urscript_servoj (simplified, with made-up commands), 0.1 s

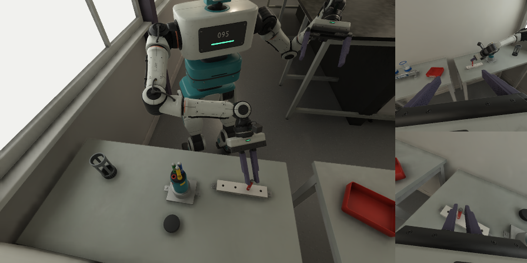R joints 74 19 -90 90 -152 76 85, 635 -57 866, 72 -5 -69, -7 -100 0, 23. L joints -13 47 65 134 -72 89 -14, 353 331 1113, 70 -57 -42, -62 -78 2, 128. Torso joints 337. Base. Camera 842 -303 1487, -61 15 -78, 29 96 -4
right: servoj([1.2888, 0.3247, -1.5781, 1.5714, -2.6533, 1.3337, 1.4791])
right: rq_move(210)
left: servoj([-0.2204, 0.8203, 1.1349, 2.3430, -1.2542, 1.5453, -0.2457])
left: rq_move(0)
set_torso([0.337])
set_base([0.000, 0.000, 0.0000])

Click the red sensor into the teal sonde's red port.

right: servoj([1.2840, 0.3237, -1.5800, 1.5614, -2.6580, 1.3225, 1.4775])
set_base([0.000, 0.000, 0.0001])
